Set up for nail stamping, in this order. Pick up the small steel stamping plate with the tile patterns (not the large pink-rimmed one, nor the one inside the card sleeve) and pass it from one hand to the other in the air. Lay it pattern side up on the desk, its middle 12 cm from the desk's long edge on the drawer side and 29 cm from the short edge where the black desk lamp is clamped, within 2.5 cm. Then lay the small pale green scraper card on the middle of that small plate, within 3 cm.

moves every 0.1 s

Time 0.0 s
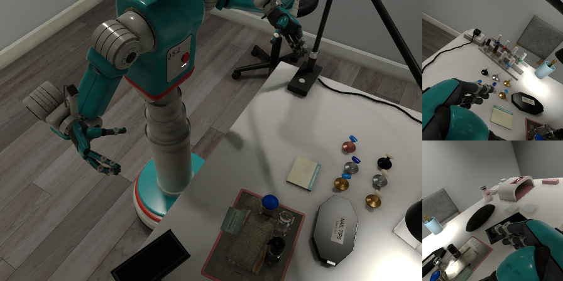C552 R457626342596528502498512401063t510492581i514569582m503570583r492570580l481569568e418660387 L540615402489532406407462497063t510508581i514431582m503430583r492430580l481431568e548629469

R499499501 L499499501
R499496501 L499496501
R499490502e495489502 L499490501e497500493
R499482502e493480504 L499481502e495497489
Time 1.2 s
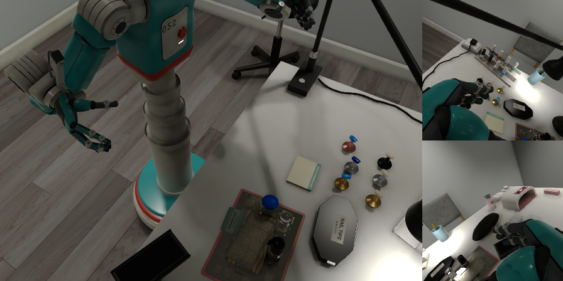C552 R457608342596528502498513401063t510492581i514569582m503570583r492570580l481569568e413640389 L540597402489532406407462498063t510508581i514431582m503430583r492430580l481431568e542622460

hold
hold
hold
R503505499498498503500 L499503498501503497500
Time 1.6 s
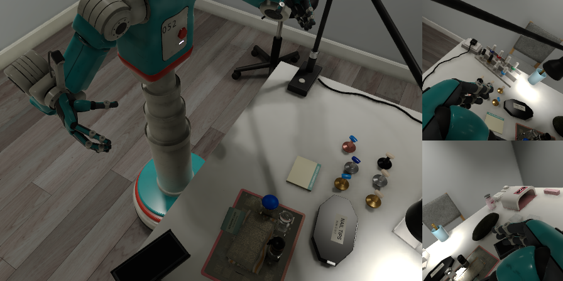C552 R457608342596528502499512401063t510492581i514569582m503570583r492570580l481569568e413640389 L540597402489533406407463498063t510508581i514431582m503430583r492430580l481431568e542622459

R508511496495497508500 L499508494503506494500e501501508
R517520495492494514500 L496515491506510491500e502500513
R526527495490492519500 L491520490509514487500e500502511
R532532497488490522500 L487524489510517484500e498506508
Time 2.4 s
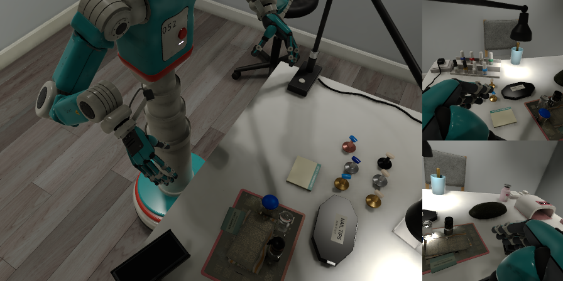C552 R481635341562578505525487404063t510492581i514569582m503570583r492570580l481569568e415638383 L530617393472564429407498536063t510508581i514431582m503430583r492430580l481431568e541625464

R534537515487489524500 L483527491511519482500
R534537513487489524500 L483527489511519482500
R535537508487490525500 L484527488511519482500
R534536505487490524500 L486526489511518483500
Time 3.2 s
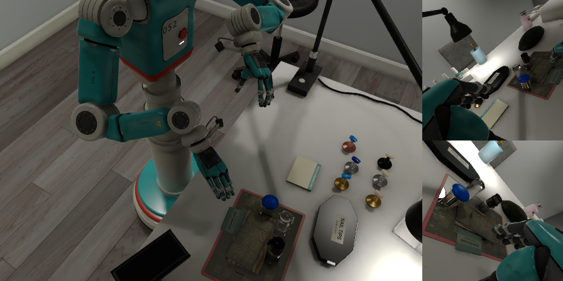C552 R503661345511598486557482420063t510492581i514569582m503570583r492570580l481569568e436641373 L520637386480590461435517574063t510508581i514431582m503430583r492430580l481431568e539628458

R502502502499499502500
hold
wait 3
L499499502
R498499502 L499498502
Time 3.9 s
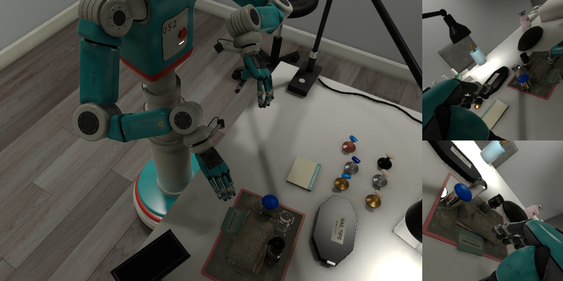C552 R503661345510598485558482420063t510492581i514569582m503570583r492570580l481569568e437641373 L520637386480590461435518574063t510508581i514431582m503430583r492430580l481431568e538628457

hold
hold
hold
Rt503502501i500502499
Rt522516501i501508496m500506499r500502499
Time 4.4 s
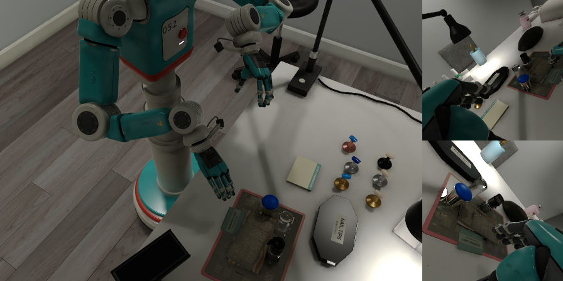C552 R503661346510598485558482420063t512494582i514570582m503570583r492570580l481569568e437641373 L520636386480590461435518574063t510508581i514431582m503430583r492430580l481431568e539628457

Rt537535493i502514492m500515496r499508497l498503498
Rt534552479i503521485m500524490r498516492l496505497
Rt510557469m500521489r497520487l494509493
Rt491543474m500513491r498513491l494510491
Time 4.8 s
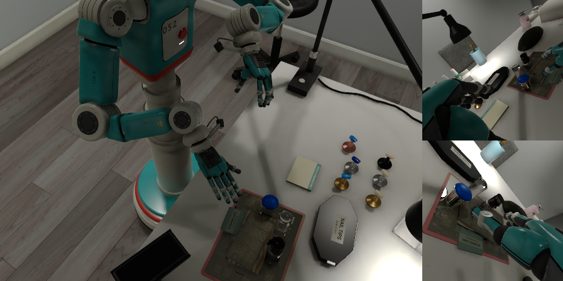C552 R503661346510598485558482420031t550553559i517592567m502596572r489589570l476576563e437641373 L520636386480590461435518574063t510508581i514431582m503430583r492430580l481431568e539628457

Rt486524485i501504496m500507494r499507494l496506494
Rt491509495i501502497m500504496r499503497
Rt495503499r500503497l499501498
Rr500502498 Lm500501500
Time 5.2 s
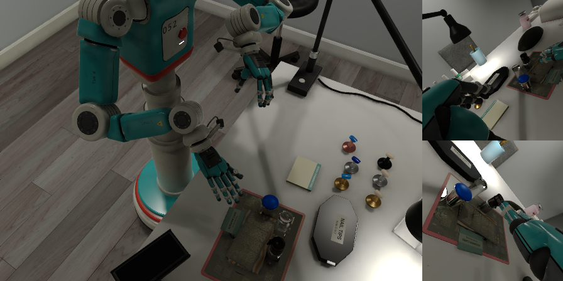C552 R503661346510598485558482420020t538568549i518594564m502601568r489594565l474579558e437641373 L520636386480590461435518574063t510508581i514431582m503430583r492430580l481431568e539628457

Rl500502498 Li499500500m500510500r500505501l500501501
Rr500501499 Lt500500499i497500499m500531490r500525498l501513504
Lt500501498i497500498m501535477r501541480l504534499
Rl500501498 Lm502526469r502534467l505540480
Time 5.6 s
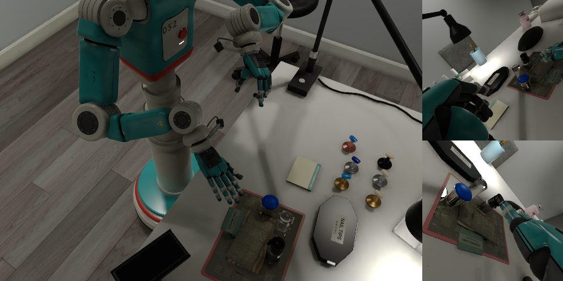C552 R503661346510598485558482420019t537568549i518594564m502601567r489595564l474581556e437641373 L520636386480590461435518574049t510508580i511432582m503465566r492466569l484458570e539628457

Rl500501498 Lt500500499i499499498m501511477r501516471l503526469
Lr501503485l501508476
Rl500501499
Lm500500499r500500496l500500497
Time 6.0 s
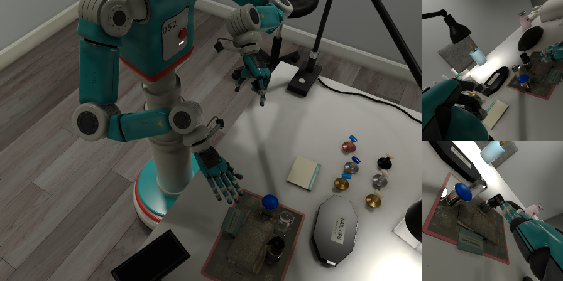C552 R503661346510598485558482420019t537568549i518594564m502601567r489595564l474581556e437641373 L520636386480590461435518574047t510507580i510430580m504471549r494474546l486474541e539628457

R502503497 Ll500500498
R505509490500500502500l499501499
R509517480499501505500
R513525471498501507500
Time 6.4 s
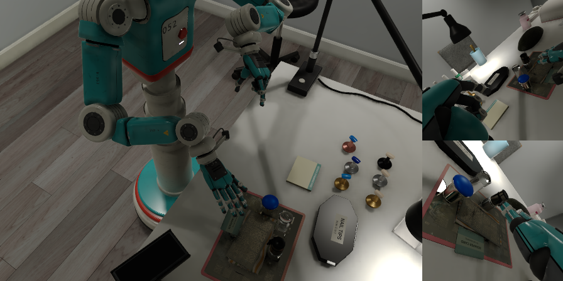C552 R505665341507599485558484420019t537568549i518594564m502601567r489595564l473582555e440641373 L520636386480590461435518574047t510507580i510430580m504471549r493473544l486474540e539628457

R515529467498500508500
R515529469498500507500
R512526477498500505500
R507521488499500503500
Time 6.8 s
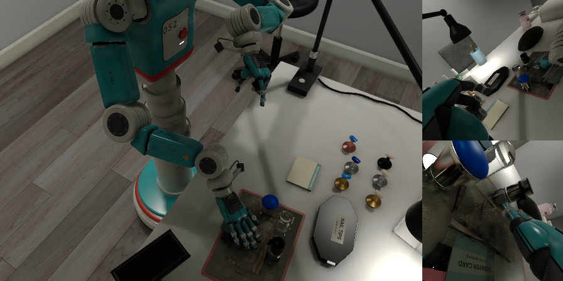C552 R512679327496598482559488420019t537568549i518594564m502601567r489595564l473582555e453640372 L520636386480590461435518574047t510507580i510430580m504471549r493474544l486474540e539628457

R503514495
R501508499
R500504501
Ri500499501
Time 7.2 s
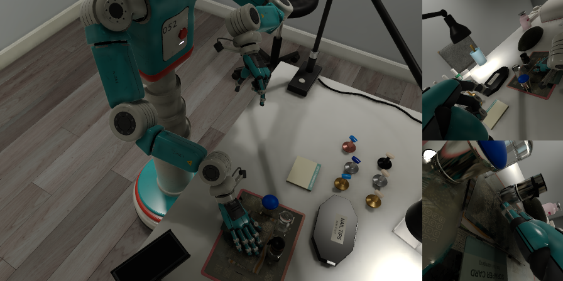C552 R513682326496598482559488420020t537568549i518595563m502602566r489595564l473582555e456639372 L520636386480590461435518574047t510507580i510430580m504471549r493474544l486474540e539628457

Ri500499501m501499501
Rm501499502
Ri500498502
R498500502i500498503m501498503
R496499503m502497503
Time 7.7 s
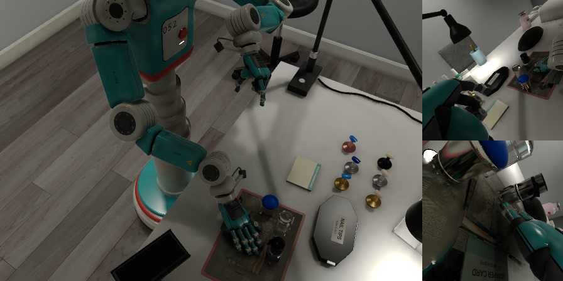C552 R513682327496598482559488420021t537568549i517595563m502603566r489595564l473582555e456639372 L520636386480590461435518574047t510507580i510430580m504471549r493474544l486474540e539628457

R493499506m502497504
R490499510i500499502m501497503
R489499512m501498502
R491500510m501496504
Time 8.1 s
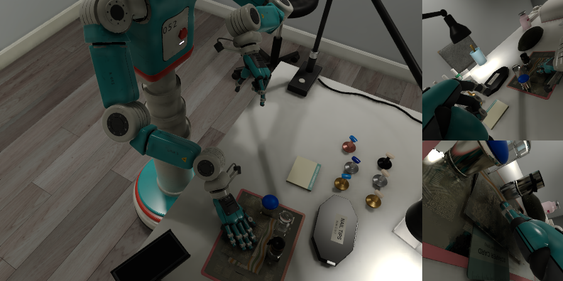C552 R510682329496598482559488420020t537568549i518595563m503602567r489595564l473582555e451641373 L520636386480590461435518574047t510507580i510430580m504471549r493474544l486474540e539628457

R494500507m501496504
Rm501498501
Rm501499500
Rm501499500
Rm501499500
R498500502m501499500
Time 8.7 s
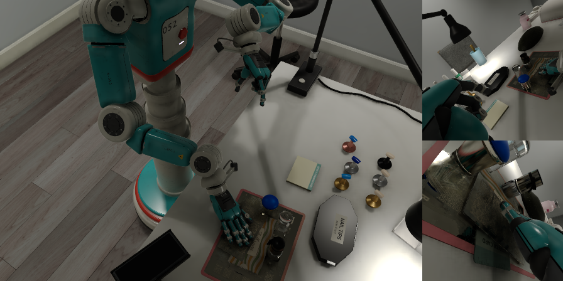C552 R508682331496598482559487420020t537568549i518595564m503601568r489595564l473582555e450642374 L520636386480590461435518574047t510507580i510430580m504471549r493474544l486474540e539628457

R496499504m501498500
R492499507m501499499
R488499512
R485500516m500501498
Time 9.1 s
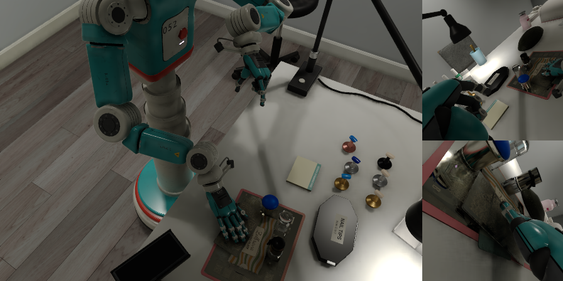C552 R506682334496598482559488420020t537568549i518595564m504601566r489595564l473582555e446643374 L520636386480590461435518574047t510507580i510430580m504471549r493474544l486474540e539628457

R484501517i500499500m499501500
R486501516
R489501512i500499500
R493501508i500499500m500499502
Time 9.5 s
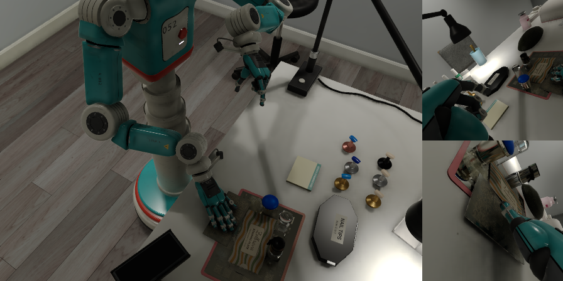C552 R500682340496598482559488420020t537568549i517594565m503602566r489595564l473582555e439644377 L520636386480590461435518574047t510507580i510430580m504471549r493474544l486474540e539628457

Ri500500499
Ri500500499
Ri501500498
R499500501i501501497
R498501503500502501500i501501497
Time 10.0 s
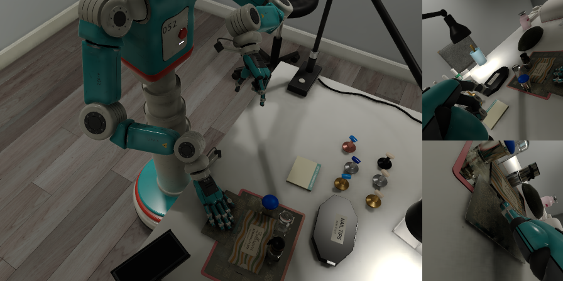C552 R499682340496598482559488420020t537568549i517595564m503602566r489595564l473582555e438644377 L520636386480590461435518574047t510507580i510430580m504471549r493474544l486474540e539628457

R497501508500504501500i501501496
R496501515500507500500i501501497
R495501522501510500500i501502496
R494501526501512500500i500500499
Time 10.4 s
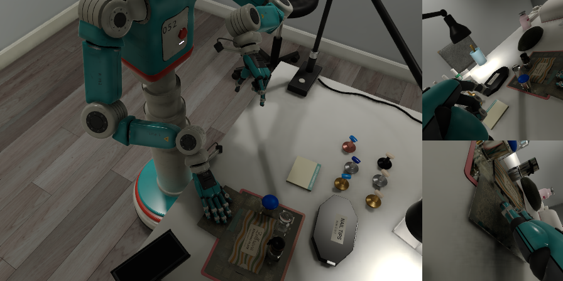C552 R498683346494598483551488415022t537568549i518597560m503603565r489595564l473582555e438647381 L520636386480590461435518574047t510507580i510430580m504471549r493474544l486474540e539628457

R493501527500513500500i499498503m500497504e502508514
R493501527500513500500i499497505m501496504
R493500526500513500500i499497505m501496505
R494500525500512501500i500499502m501496504
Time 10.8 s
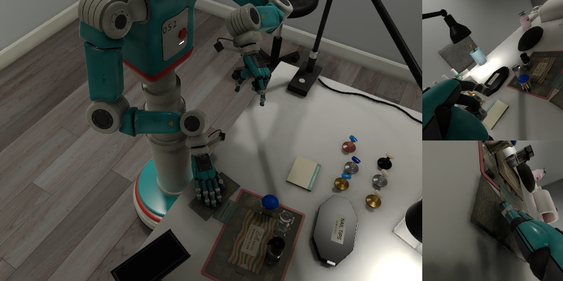C552 R495683357491598484534488407021t537568549i518595563m502602566r489595564l473582555e438650388 L520636386480590461435518574047t510507580i510430580m504471549r493474544l486474540e539628457

R494500525501512501500m501496504
R494501524501511500500i500499501m501497503 L499500501
R495501520501510500500i500499502m501497503
R496500516501508500500m501496504
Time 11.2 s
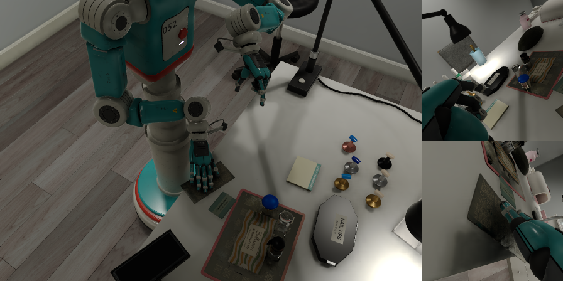C552 R493683367488598486518488402021t537568549i518596563m503602566r489595564l473582555e439652395 L520636386480590461435518574047t510507580i510430580m504471549r493474544l486474540e539628457

R497500513500507500500
R497501510500505501500
R497501508501504501500
hold
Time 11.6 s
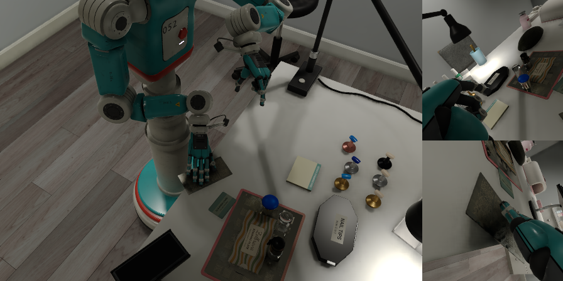C552 R492683371487598487510488401020t537568549i518595564m503601567r489595564l473582555e441653398 L520636386480590461435518574047t510507580i510430580m504471549r493474544l486474540e539628457

R499501502m500497504
hold
Rm500496505
hold
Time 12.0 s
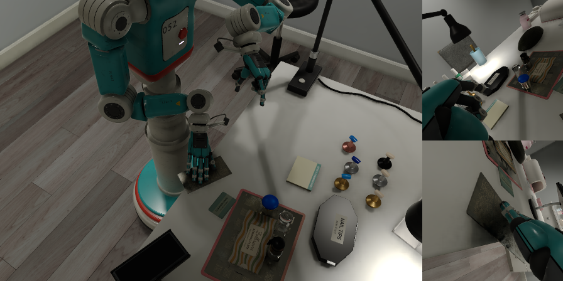C552 R492683372487598487509488401020t537568549i518595563m503602567r489595564l473582555e441653399 L520636386480590461435518574047t510507580i510430580m504471549r493474544l486474540e539628457

R500497499m500496504
R500492498m500497504
R499491498497498498500i500500499m500497503
R497494499492496495500i500501498m500500499
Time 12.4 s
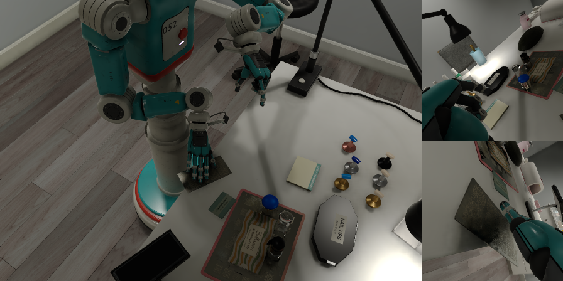C552 R492681371489598484511485402018t537568549i518594565m503598571r489595564l473582555e440653398 L520637386480590461435518574047t510507580i510430580m504471549r493474544l486474540e539628457

R494497501484493492500m500502497
R492498501477489488500i500501499m500503497
R489500501473486486500i500501498e470491493
R485503502471486485500e472490491
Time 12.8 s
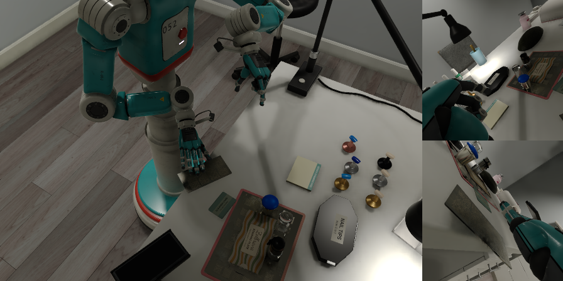C552 R488680370511587451520450416020t537568549i518594565m503601567r489595564l473582555e430651397 L520636386480590461435518574047t510507580i510430580m504471549r493474544l486474540e539628457

R483505502471486485500
R483504502471485485500
R484503501471485485500
R485502501471486485500
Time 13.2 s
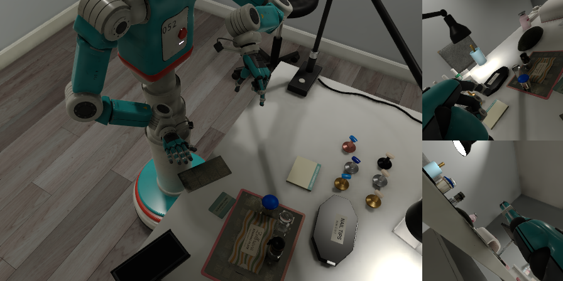C552 R482681370540555426520416449019t537568549i517593566m503601568r489595564l473582555e422648395 L520636386480590461435518574047t510507580i510430580m504471549r493474544l486474540e539628457

R486500500471486484500
R487498499471485484500
R490497499475486486500
R493496500481490490500
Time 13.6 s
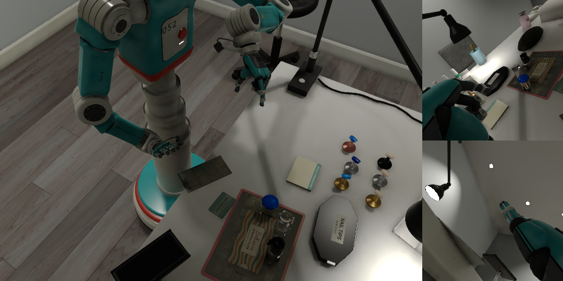C552 R478679369563514424507401488019t537568549i517593566m503601568r489595564l473582555e427649394 L520637386480590461435518574047t510507580i510430580m504471549r493474544l486474540e539628457

R496497501488494494500
hold
R499499500
R499499500500500500500
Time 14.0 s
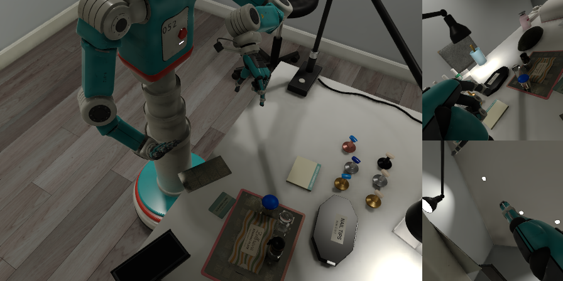C552 R477679370566506425503400495019t537568549i517593566m503601568r489595564l473582555e430650394 L520636386480590461435518574047t510507580i510430580m504471549r493474544l486474540e539628457

hold
Rt502499500i500500499
Rt512488507i499495505m500496504r500499502
Rt514469519i498486511m500486510r501493507l502498503
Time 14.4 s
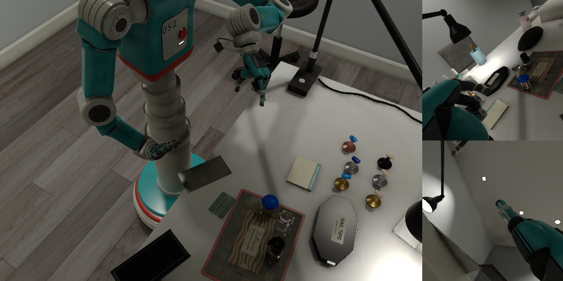C552 R477679369566506425504400495022t545562553i517589570m503598570r489595565l473582555e430650394 L520637386480590461435518574047t510507580i510430580m504471549r493474544l486474540e539628457

Rt499451529i497481513m500476513r502488510l504495506
Rt471441526i498484509m500476510r503480512l506490510
Rt461453514m500484505r502487508l506489509
Rt472471503m500492502r501488505
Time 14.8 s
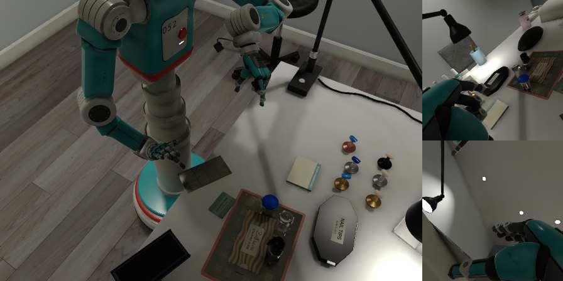C552 R477679369566506425504400495061t519500583i514571582m503572583r491576578l480571566e429650394 L520637386480590461435518574047t510507580i510430580m504471549r493474544l486474540e539628457

hold
Rt494495499l501499501
R501500499t496512500i500485501m500488500r500487501l501491505
R504500495m500488500r500487500l501490505
